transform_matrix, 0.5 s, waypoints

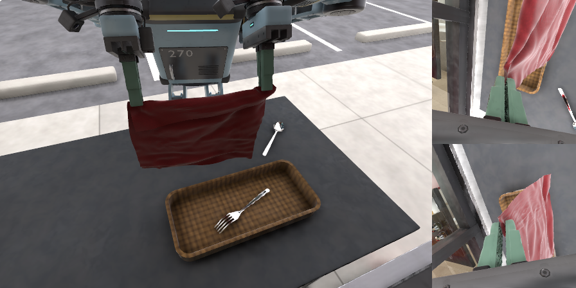R 627 -109 324, 49 5 -87, -86 -14 -49, 7. L 598 136 327, 50 5 -86, -85 -13 -50, 2. Base. Camera 969 -2 552, -69 8 -72, 9 100 2
right matrix: 0.147 -0.858 0.493 0.627 -0.989 -0.141 0.049 -0.109 0.027 -0.495 -0.869 0.324; gripper: 0.007
left matrix: 0.142 -0.854 0.501 0.598 -0.990 -0.132 0.055 0.136 0.019 -0.503 -0.864 0.327; gripper: 0.002
base: 0.000 0.000 0.000

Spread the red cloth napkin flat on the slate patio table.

right gripper: 0.005
left matrix: 0.141 -0.854 0.501 0.598 -0.990 -0.131 0.055 0.136 0.019 -0.504 -0.863 0.327; gripper: 0.000
